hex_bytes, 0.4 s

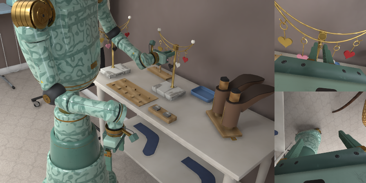R -68 782 872, 0 100 0, -33 0 -94, 110. L 206 621 1569, 78 1 63, 63 -1 -78, 17. Base. Camera 881, 1 49 87, 100 -2 0

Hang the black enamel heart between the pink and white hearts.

8008008008008008000007E9805816800800800FF4800800800
